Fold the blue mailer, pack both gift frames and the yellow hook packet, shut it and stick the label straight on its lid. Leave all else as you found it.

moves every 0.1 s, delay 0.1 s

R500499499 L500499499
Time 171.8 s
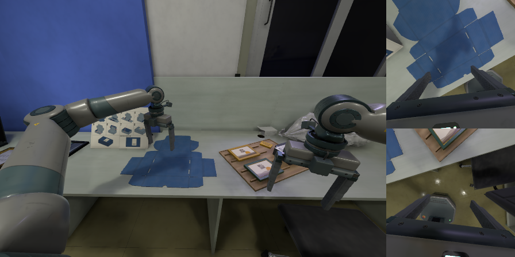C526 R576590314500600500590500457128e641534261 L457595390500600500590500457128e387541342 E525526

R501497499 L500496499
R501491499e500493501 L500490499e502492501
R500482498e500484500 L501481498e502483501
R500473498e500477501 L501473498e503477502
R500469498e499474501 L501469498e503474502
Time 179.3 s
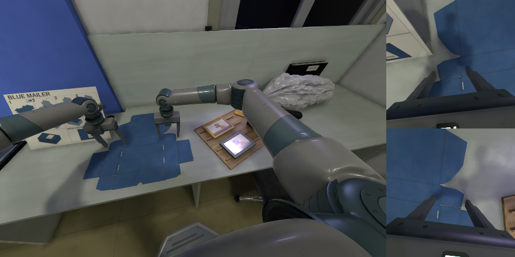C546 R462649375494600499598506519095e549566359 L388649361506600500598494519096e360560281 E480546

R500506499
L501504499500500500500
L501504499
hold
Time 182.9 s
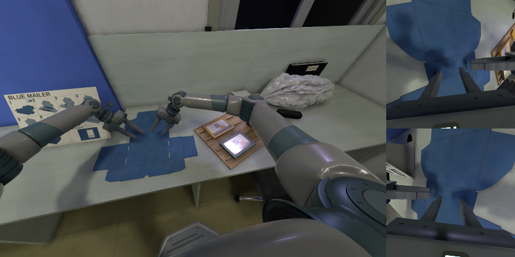C546 R444644379444582490581557514056e561581356 L419644375556582510581443514056e366574285 E480546

R522478503504500478508 L479477495496500522508
R529478504505500473500 L471478494496500527500
R533486501505500473505 L470485490495500527505e508461513
R533494484504500479500 L475494474496500521500
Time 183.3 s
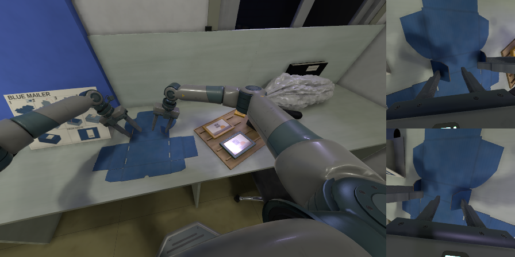C546 R449639380464593493591537516067e555570358 L413638374536593506592463516068e366564287 E480546

R534498466503500485509 L481499457497500515509
R539502457502500490500 L478503446498500510500
R546504460501500492510 L472504446499500508510
R554508469501500492500e535496498 L461507453499500507500e471496466
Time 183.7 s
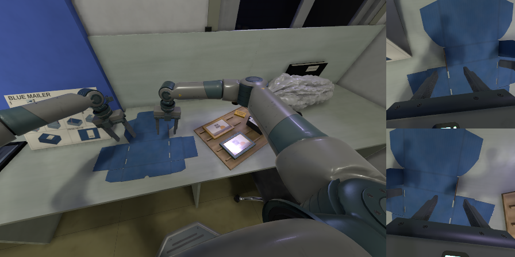C546 R460638373483598497597517517081e556563359 L406638364516599503597483517082e361556282 E480546

R560512477500500492504e539498497 L453512459498500507504e477499467
R561518484500500494500e543502494 L449518465498500506500e479503469
R558521489500500496500 L451521470498500504500e482506471
R540517492 L466516479e489506481
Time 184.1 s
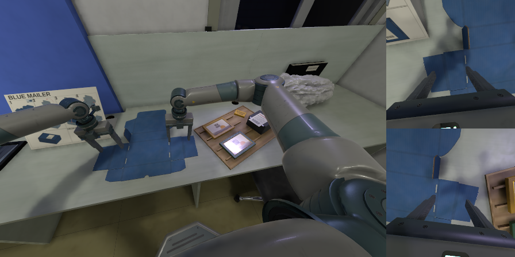C546 R481642363493600499598507517095e570561358 L389642346507600502598493518096e351554269 E480546

R520508496 Le496505493
L496501497
hold
hold
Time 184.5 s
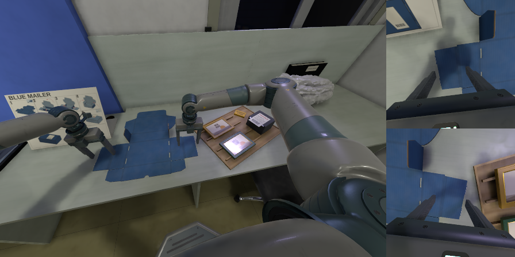C546 R491646361494600499598506518095e579563357 L381646341505600501598495518096e347556264 E480546

hold
hold
L501498499
R501498499 L502498499
hold
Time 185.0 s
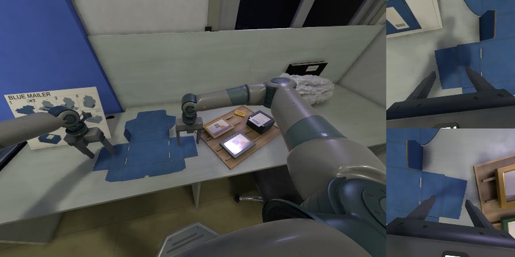C546 R491646361495600499598505517095e579563357 L381646341505600501598495517096e347556264 E480546

L501498499
hold
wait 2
R501507497 L502507499
R501514496500501500500 L503514499500501500500
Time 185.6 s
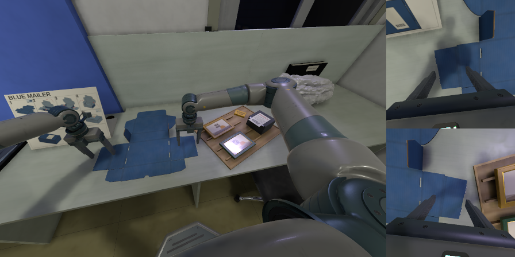C546 R492646361495600499598505517095e579563357 L381646341505600501598495517096e347556264 E480546

R501517496 L503517499
R500514498 L502513500
R498507499 L503507500
R497503498 L504502500
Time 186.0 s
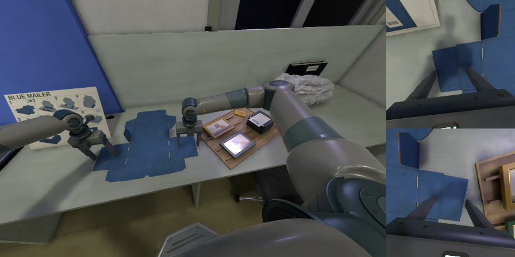C546 R492651360495600499598505517095e578566356 L382651341505600500598495517096e348558265 E480546

R495503498 L506502500
R493502498 L507500501
R493497498 L507495501
R494490498 L505489500
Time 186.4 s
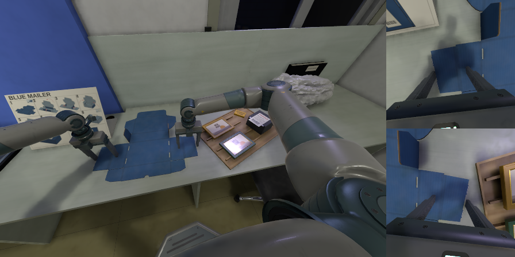C546 R491651360497600499599503517096e576566357 L382651342504600500598496517096e348559266 E480546

R494483498 L505482500501500498500
R493477497499500505500 L508477500501500496500
R491474497499500508500 L511474500502501493500
R488473497498500511500 L514473501502501490500
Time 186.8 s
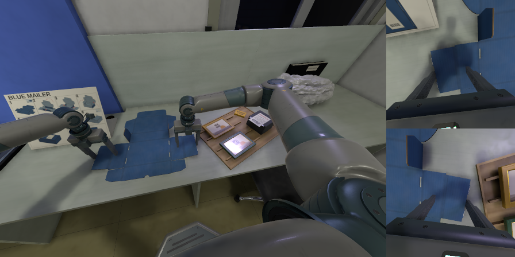C546 R490647360496600499599504516097e577564357 L383647342505600501598495517097e348557265 E480546

R485472496498500514500 L516473502502500486500e495496491
R482472496498500517500 L519473503503500484500e495498491
R479474495497500519500 L522474503503500482500e495502490
R476477495497499519500 L525476503503500481500e496504492
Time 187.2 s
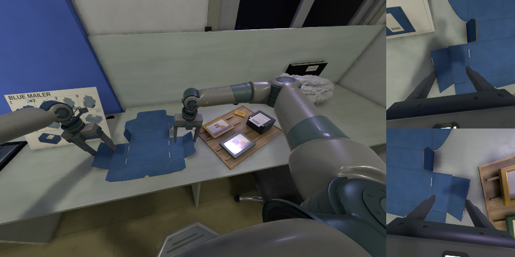C546 R486638359483598497597518516096e582562356 L387637342518598503597482517097e346555262 E480546

R474481495497499519500 L527481504503500481500e497509493
R473486495497500518488 L527487504503500482488e498510495
R474495495497500515500 L526495503503500486500e500513499
R476504495498500510483 L523504503502500491483
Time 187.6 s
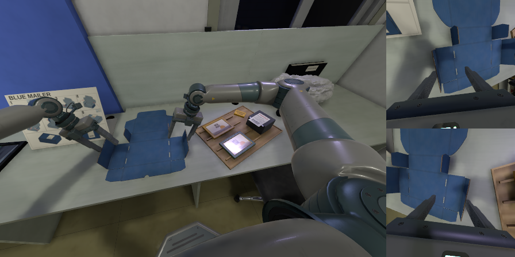C546 R478630358463593494591537516085e588563354 L395630344538592507591462516084e344556259 E480546

R482518496500500501500 L519517502500500499500
R489526497502500492483 L513525501498500508482
R504525500503500481500 L497524498496500519500
R519513502504500474485e457478513 L482514496496501527487
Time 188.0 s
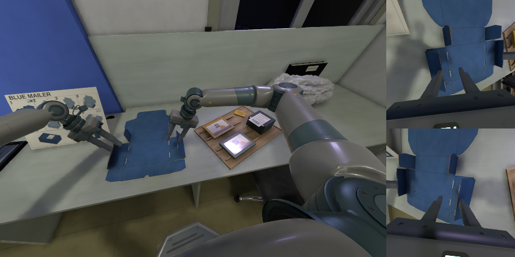C546 R471634357460591493590541515050e583567355 L402634345540591507590459516049e346559261 E480546

R536504505505500471500e466473510 L465504493496500530500e510475522
R544500506506500472464e475474507 L458501492496500528464
R534499505504500481500e485486503 L467499494497500519500
R518499503502500490500e491493502 L484499497498500510500
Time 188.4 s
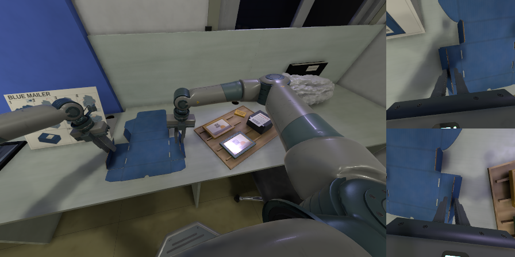C546 R481638358491600498598509517008e572559358 L392638343508600502598491517009e349552267 E480546

hold
R500497500 L501497499
R496482499 L505482500
R490464497 L511465501
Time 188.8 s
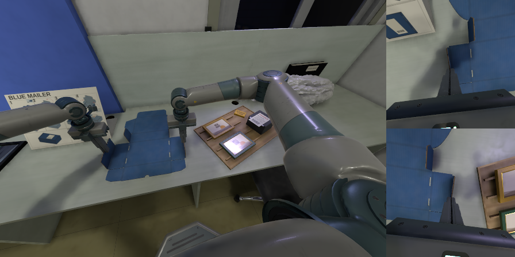C546 R485638359500600500599500517002e569557359 L388638343499600500599501517002e350550269 E480546

R479453495 L524453503
R465453492 L537452504
R451462490 L551462507e518480523
R447475490 L554475508
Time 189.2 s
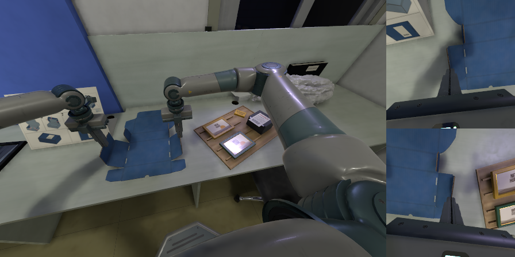C546 R480625358502600500599498517002e563550360 L393624344498600500599502517002e352543271 E480546

R474490495 L527490504
R511503501 L491503498
R538516506 L465516493
R543525506 L460525492
